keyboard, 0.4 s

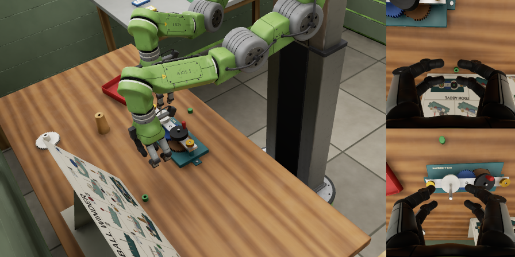R -189 787 1038, 0 100 0, 56 0 -83, 57, tips 18 -37 146, 18 36 146, -18 37 146, -18 -37 146. L -189 816 802, 1 100 1, 56 0 -83, 22, tips 18 19 131, 18 -19 131, -18 -19 130, -18 19 130. Base. Camera 1780, -7 67 74, 100 10 0

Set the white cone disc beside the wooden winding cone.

R> f63 L> a9 f44 s28 x1
